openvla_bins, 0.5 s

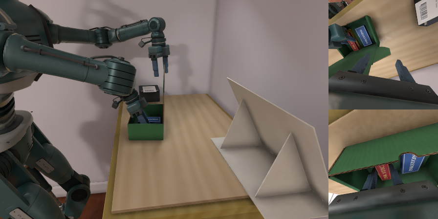R -75 65 898, 44 83 34, 0 -38 93, 34. L -14 -176 989, 9 93 35, 52 -34 78, 73. Base. Camera 1237, 0 -92 -39

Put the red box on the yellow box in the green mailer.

128 129 128 128 128 127 111 128 128 128 128 128 128 169 128 128 128
